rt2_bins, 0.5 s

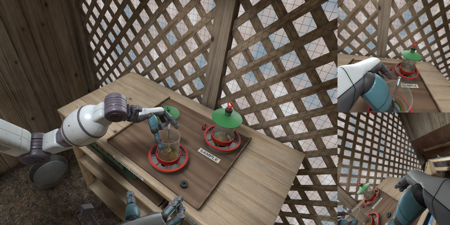R 604 -46 225, 33 82 -47, 93 -38 0, 119, tips 21 -14 152, 30 130 154, 6 130 155. L 721 259 162, 47 -43 -77, -67 -74 1, 81, tips 22 14 152, 22 -121 155, 9 -54 88. Base. Camera 554 -372 823, 19 74 -64, 97 -24 2

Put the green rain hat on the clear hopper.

0 128 128 128 128 128 128 0 128 128 128 128 128 128 128 128 128 125 131 134 128 128 128 87 128 125 129 128 128 128 128 128 130 128 128 128
